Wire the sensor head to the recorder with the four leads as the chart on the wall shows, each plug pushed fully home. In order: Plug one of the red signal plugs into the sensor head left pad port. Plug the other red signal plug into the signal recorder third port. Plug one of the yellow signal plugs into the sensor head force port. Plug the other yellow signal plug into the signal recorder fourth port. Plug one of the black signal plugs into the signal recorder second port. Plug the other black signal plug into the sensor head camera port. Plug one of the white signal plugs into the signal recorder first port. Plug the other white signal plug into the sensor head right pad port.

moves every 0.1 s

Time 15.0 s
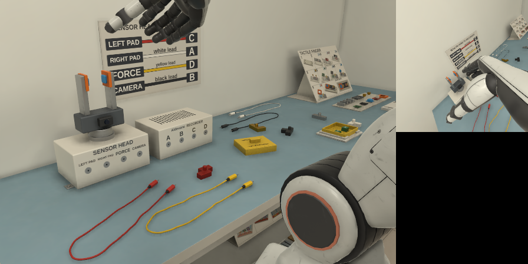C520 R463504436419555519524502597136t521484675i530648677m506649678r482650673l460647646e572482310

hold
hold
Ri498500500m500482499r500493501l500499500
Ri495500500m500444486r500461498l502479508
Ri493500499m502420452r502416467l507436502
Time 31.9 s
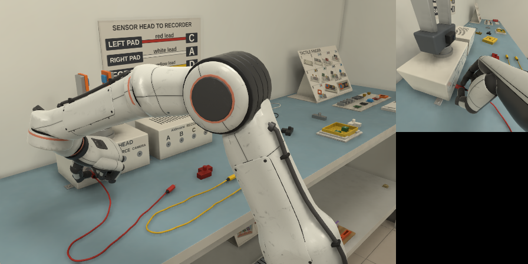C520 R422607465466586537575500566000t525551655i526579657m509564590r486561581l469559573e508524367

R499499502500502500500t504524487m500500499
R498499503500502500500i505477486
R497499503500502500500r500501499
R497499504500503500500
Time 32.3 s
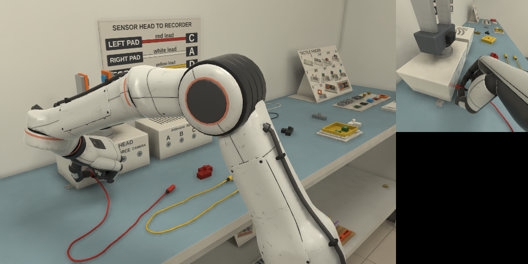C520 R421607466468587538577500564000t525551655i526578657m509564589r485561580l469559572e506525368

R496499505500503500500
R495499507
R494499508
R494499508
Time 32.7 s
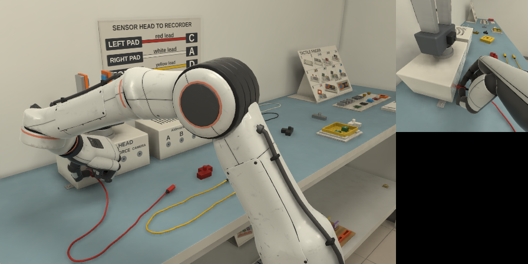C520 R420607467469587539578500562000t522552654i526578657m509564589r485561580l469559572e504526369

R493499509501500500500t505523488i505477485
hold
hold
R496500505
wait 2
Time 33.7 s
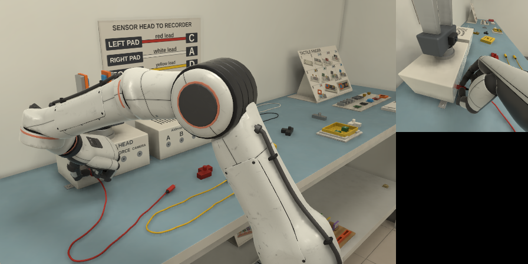C520 R420607468469586540578500562000t522552654i526578658m509564589r485561580l469559572e503526370

Rt504517491i503482489m500501498r500501498l500501499
Rt504515492i503484490m500501499
Rt503517491i502482489r500500499
Rt503520490i500480487
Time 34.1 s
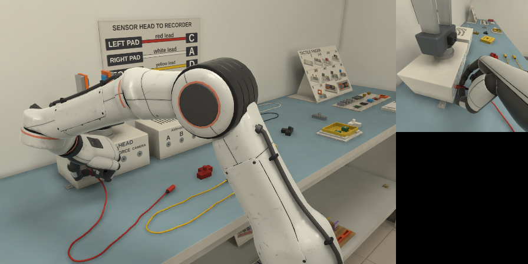C520 R420607467469586539578500562000t523552655i527578658m509565588r486562578l468560571e504526370

R501499499t504523487i502477484
Rm500499501l501499501
Rt504518491i504482489
Rt501506497i501494497m499500500l501500500
Rt500499500i500501500m500501499l500501500
Rt500498500
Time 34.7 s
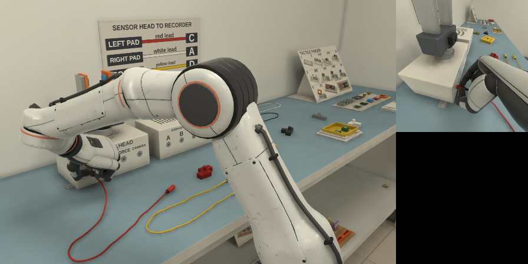C520 R420607467469586539578500562000t523551655i526579658m509565588r486561579l468560571e504526369

Rt500498500i500502500
R501500500t500497500i500503500
Rt500495500i499507500m500499503r500499502l500499502
Rt501495500i499508499m500499508r500495505l501499504
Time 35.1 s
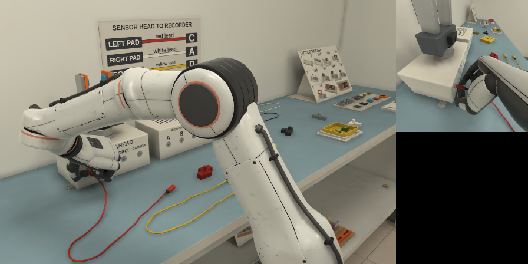C520 R420607467469586539578500562005t523548655i526583658m509565588r486561579l468560572e504526369

Rt501498500i499504499r500499507l501498506
Rt501502500m499500508r500496507l502497508
Rm499500508r500500509l501498504
Ri500499500m500500505l500500502
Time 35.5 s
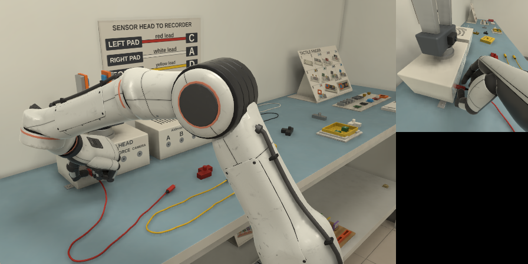C520 R420607467469586539578500562007t524547655i525587657m509563600r486557590l469557580e504526369

Rm500500503r500501505l500500502
Rm500500503r500500503
Rl501500502
R502498499l501500502
R506492494m500499502
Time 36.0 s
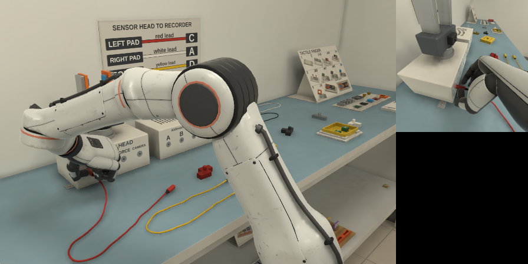C520 R420607467469586540578500562006t524548655i525587657m509563603r486557594l469557582e504526369

R511485489
R517479485m500499502l500499501
R521478484500501500500t500497500i500502500
R522481486500506500500
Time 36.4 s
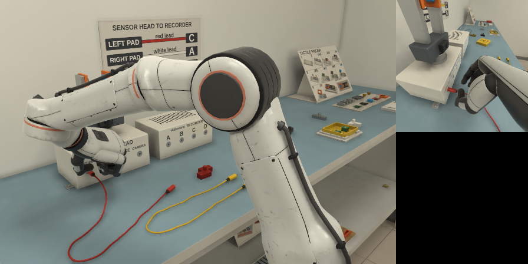C520 R425600462468586540578500562005t524548655i525587657m509562605r486557594l469556584e512521364

R521486491499512500500
R520490494499516500500l501500501
R521492496500518499500
R521495498500518499500
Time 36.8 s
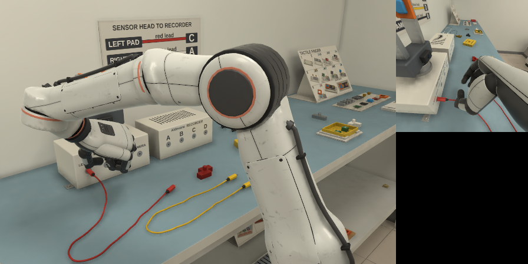C520 R436594458477586546590501544009t524545655i525589657m509562606r486557594l470556585e513521364

R520497500500518500500
R521499502500518499500
R521500503500518499500
R521501503500518500500
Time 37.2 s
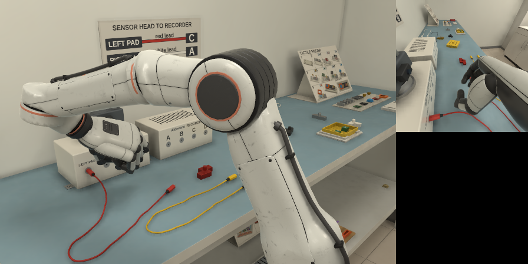C520 R446593459490586550598501519009t524545655i525589657m509562606r486557594l470556585e509523367

R522503503500518500500
R522504504500518499500
R521506504499519499500
R520508503500519499500
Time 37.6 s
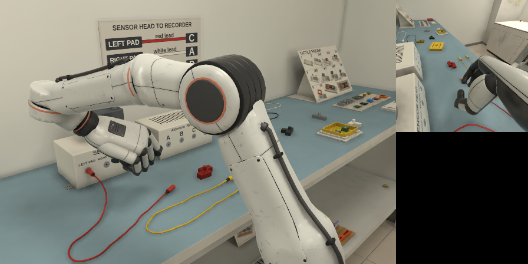C520 R455595460503586551600501492009t524545655i525589657m509562606r486557594l470556585e506526371

R520510503500518500500
R518511503500517500500
R517513503500518499500
R516516503500516499500
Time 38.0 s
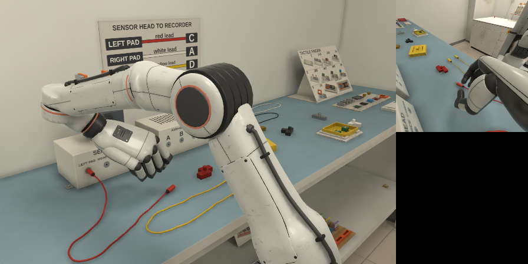C520 R464600462517586548594501466009t524545655i525589657m509562606r486557594l470556585e502530378

R516518503500513500500
R514516502500507500500
R510513501500502500500
R506506500
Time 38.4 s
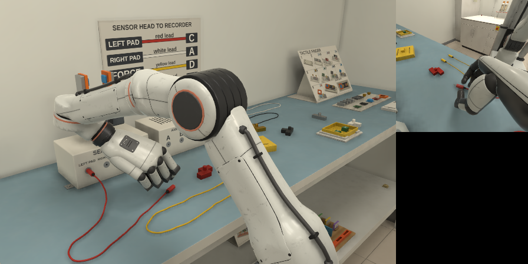C520 R470607463523586546589500454009t524545655i525589657m509562606r486557594l470556585e501532381

R503501499
hold
hold
R506505499500501500500
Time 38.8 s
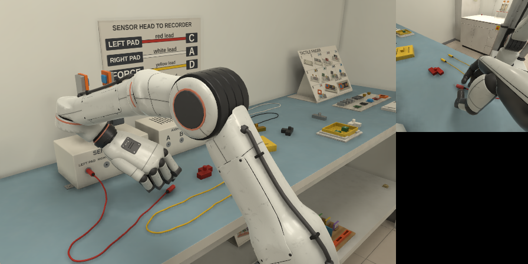C520 R470608463523586546589500454009t524545655i525589657m509562606r486557594l470556585e502532381

R511510497499502500500
R513515496499502500500
R512516496500502500500
R508516497
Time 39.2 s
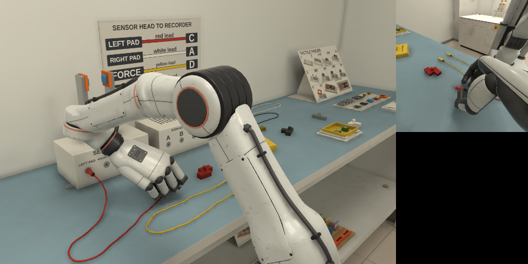C520 R475614461525586545588500452009t524545655i525589657m509562606r486557594l470556585e503531381

R504514498
R502511498
R502508498
R501503499
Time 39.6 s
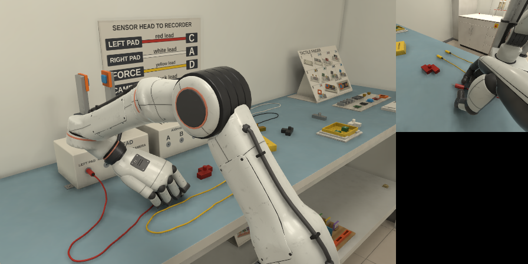C520 R476619461525586545587500451009t525545654i525589657m509562606r486557594l470556585e503531382

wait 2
R501501500i499500500
R501500500t500503500i500497500
Rt500505500i500495500
R501500499
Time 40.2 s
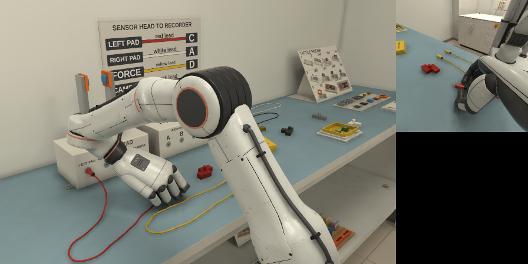C520 R476619461524586545587500452008t525546654i525588656m509562606r486557594l470556585e503531382

Ri500495500
Rt499502500i500495500
Rt499502500
Rt499503500i500495500
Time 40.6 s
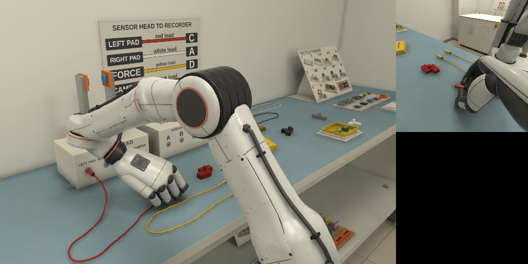C520 R476619461525586545587500451001t525550654i526582657m509562605r486557594l470556585e503531382

Rt499499500i500500499
Rt500502499i501497498m500500499r500500499l500500499
Rt500505497i501495497m500500496r500500496l500500496
Rt500508497i501492497m500499495l501500496
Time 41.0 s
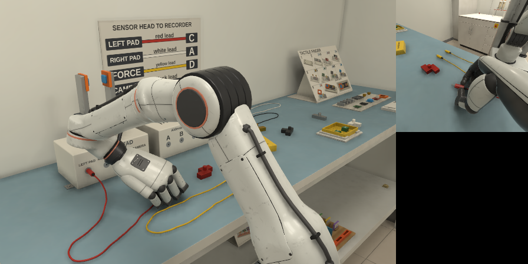C520 R476619461525586544587500451000t525550654i526580656m509562604r486557593l470556584e503531382

Rm500500495r500500496l501501496
Rt500505498i501496498m500500495r500500496l501501496
Rt500503499i500498499m500500495r500500496
Rm500500496r500501496l500501497
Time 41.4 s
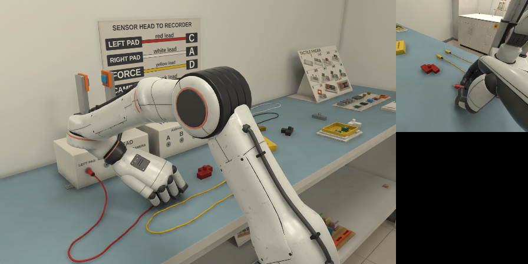C520 R476619461525586544587500451000t525551654i526580656m509562597r486557587l470557578e503531382

Rm500500496r500501496l500501497
Rt500504499i500496499m500500496r500501496l500501497
R501498500t500503499i500497499m500501497l500501497
R502492502m500502498r499502498
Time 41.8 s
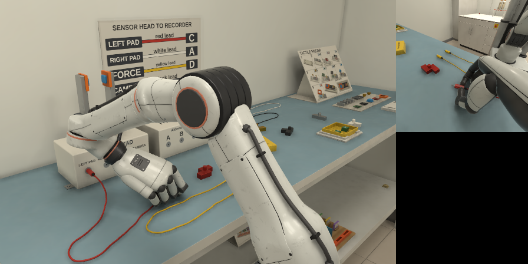C520 R476619461525586544587500451000t525551654i526580657m509562592r486558583l470558575e503531382

R503484504
R505475507500499500500r499502499
R507470510500498500500
R510469515500493500500
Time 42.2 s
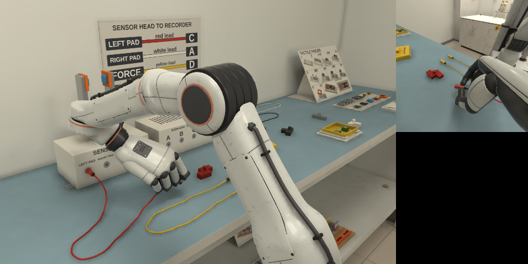C520 R477609464524586545588500453000t525551654i526580657m509563592r486560582l469559574e506530381

R513471519500487500500t501504498i501496498m500500499r500501499
R516476524501484500500t501505498i501495497m500500498r500501498l500500499
R517482528501483500500t501506498i501494497
R518490530500483499500t501507497
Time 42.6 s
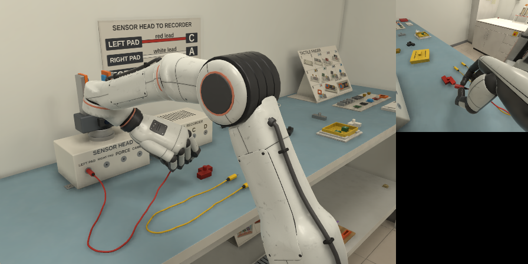C520 R482599473514586548596500471000t525551654i526580656m509563590r486560581l469559573e513525377

R520494531501482499500i501493497m500501499r500501499
R520497532501482500500t501507497
R520498531501482501500t501508497i502492497
R519499531501483500500l500501500
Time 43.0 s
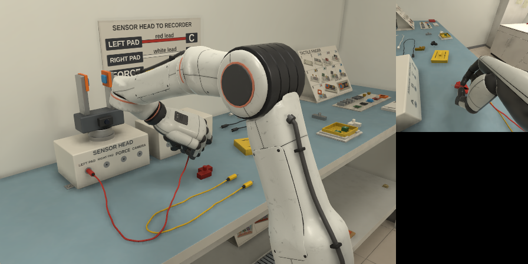C520 R491597489500587550600500501000t525551654i526579657m509564589r486561580l469559573e521521374

R520499532501482500500
R520499531501482501500
R520499531501483501500
R519500532501483500500
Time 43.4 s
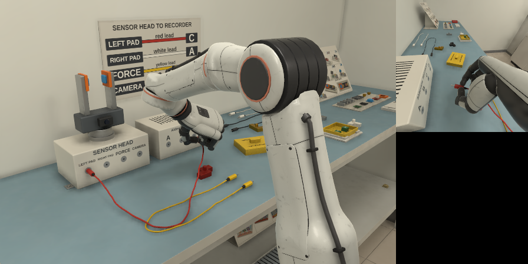C520 R498597503487587548596500527000t525551654i527579657m509564589r486561580l468560572e528519373

R518501533501482500500
R516504533501482501500
R513506532501483501500
R507510530501486501500
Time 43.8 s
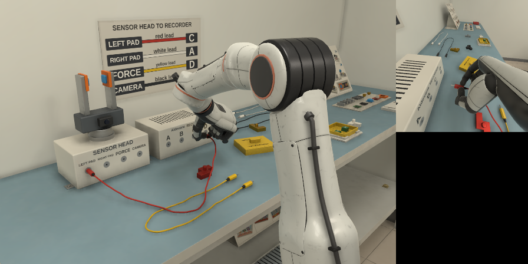C520 R504599518474587542586500552000t525551654i527579657m509564589r486561580l468560572e531520377

R500513526502490500500
R495515519502495500500
R492514513501498501500
R493511508
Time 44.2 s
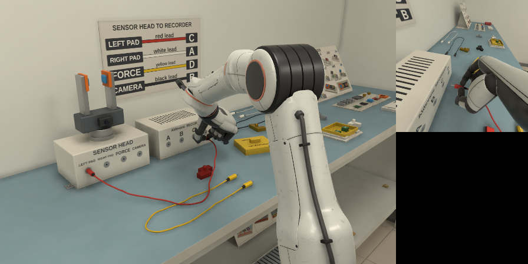C520 R503605527470587540580500560000t525551654i527579657m509564589r486561580l468560572e530523384

R495507505
R497503502t501507497i500494497
Rt501505498i500496498
Rt501504498i500497498m500499501
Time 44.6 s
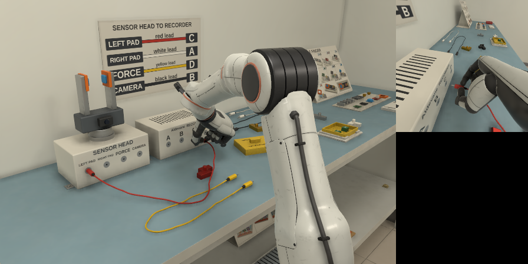C520 R501608529470586540580500560000t525551654i526579657m509564589r486561580l468560572e529524386

Rr500500501l501499501
Rm500499502r500499501
hold
hold
R498498501
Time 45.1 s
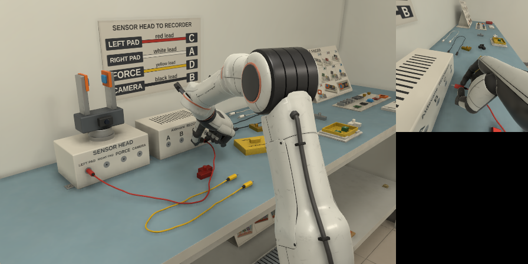C520 R501608529469586540580500560000t525551654i526580657m509563591r486560581l469559573e529524386

R496498503
R496498504
R496498504
R496498504
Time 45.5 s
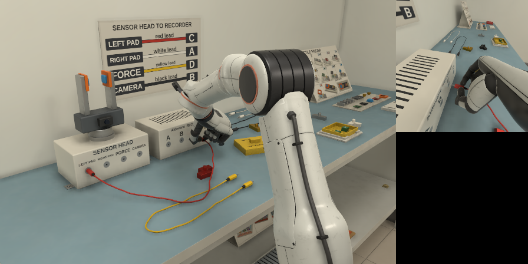C520 R499607531469586540580500560000t525551654i526580657m509563591r486560581l469559573e528525388

R497499503
R498498502
R498498501
R499499501
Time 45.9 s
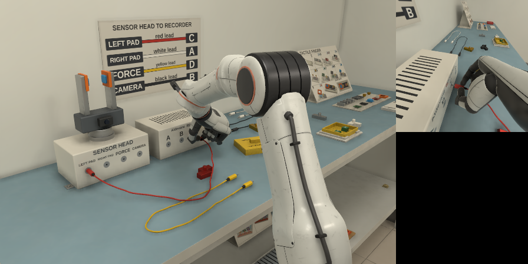C520 R498607532469586540580500560000t525551654i526580657m509563591r486560581l469559573e527526389

R499499501
hold
hold
Rt501504499
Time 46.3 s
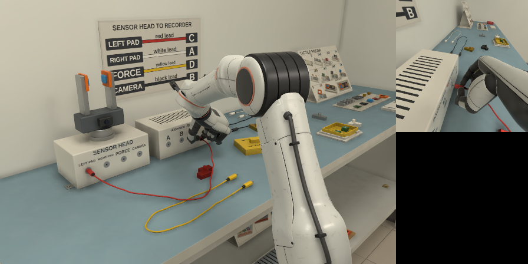C520 R498607533469586540580500560000t525551654i526580657m509563591r486560581l469559573e527526390

hold
hold
Rt501508497i501492496m500500501r500500501l501500501
R500499500t502514494i502487493
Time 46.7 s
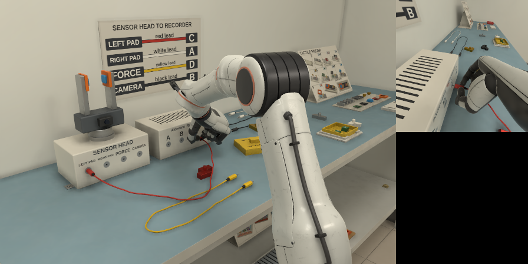C520 R498607533469586540580500560000t525551654i526579657m509563591r486560581l469559574e527526390

R499499501t503520490i504481489
R498499501500499500500t503517492i503484491m500501499r499501498l500500499
R498499502t504520490i504482490m500501498
R498499503501499500500t504522488i504480488l500501498
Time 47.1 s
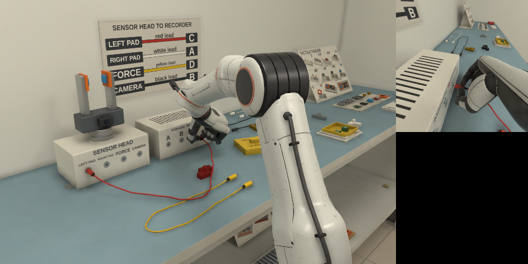C520 R497607533469586540579500561000t525552654i526579656m509564590r485561580l469559573e527527390

R496499504501499500500t504523487i504479487
R496499504500499500500m500500499
R495498504i504479487
R493499505
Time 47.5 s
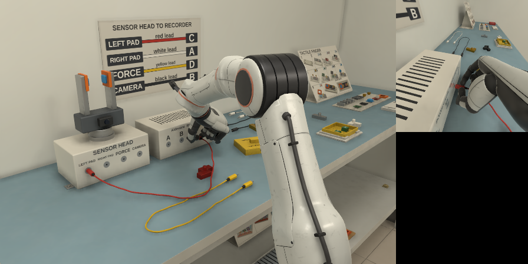C520 R497607534469586540579500562000t523552654i527579657m509564589r485561580l469560572e527527391

R492499506
R492499506
R495499504
R495499504t505522488i505478486
hold
R495499504
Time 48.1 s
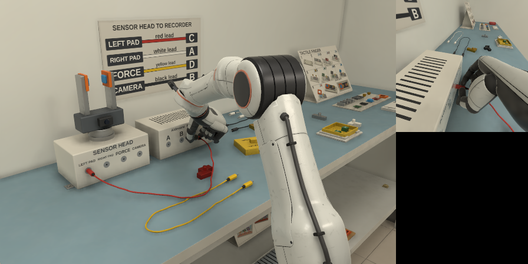C520 R495607535469586540579500561000t522552654i526579657m509564589r485561580l469560572e526528392

hold
hold
R498499500
R500499497
R501499496
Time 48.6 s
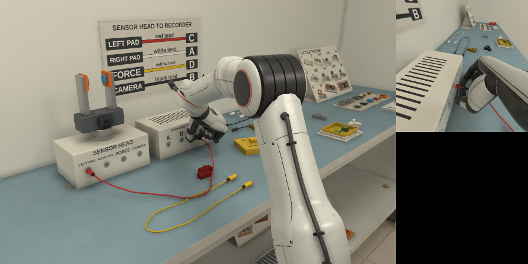C520 R495607535468586540578500562000t522552654i526579657m509564589r485561580l469560572e526528392

R502499496
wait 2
R501499498
R500499499t503517491i504483490
Rt501506497i501494497
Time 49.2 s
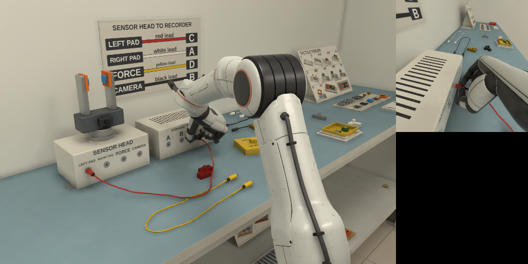C520 R495607535469586540578500562000t523552654i526579657m509564589r485561580l469560572e527527392

Rt500499500i500501500
Rt500498500
R500499499t500498500i500502500
Rt500498500i500502500
Rt500496500i499504500
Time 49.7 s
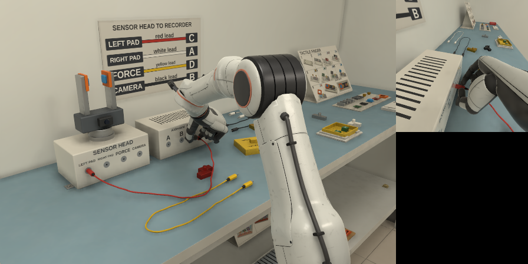C520 R495607535469586540579500562002t523549654i526582657m509564589r485561580l469560572e527528392

Ri499504500
Rt500499500m500499502r500499501l500499501
Rt501501500m500499508r501497504l501497504
Rt501501500r501496506l501497508
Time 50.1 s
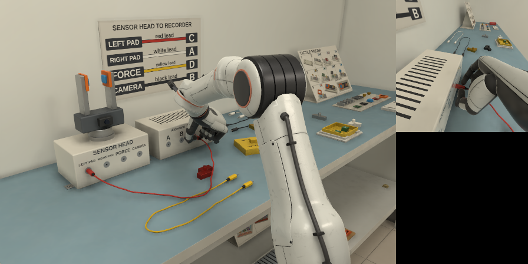C520 R495607535469586540579500562006t523547654i525585657m509563592r486560581l468558574e526528392

Rt501500500m499500509r500498509l501499505
Rm499499508r500499506l501499503
Rm499499507l501500502
Rm500499505r500500503
